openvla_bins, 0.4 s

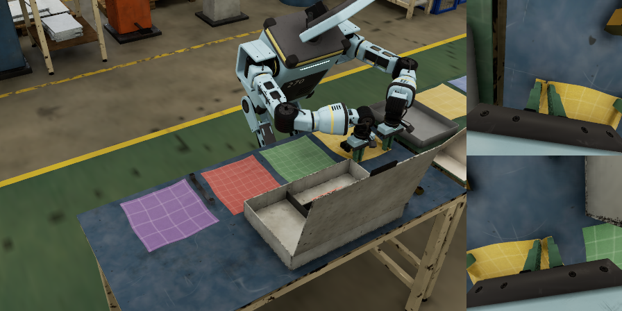R 522 15 2050, 1 80 60, -86 32 -41, 14. L 667 -38 2118, 1 80 60, -86 32 -40, 15. Base. Camera 1272, -1 -80 -61

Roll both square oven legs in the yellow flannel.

130 127 129 128 127 128 20 126 129 127 128 127 128 17 128 128 128
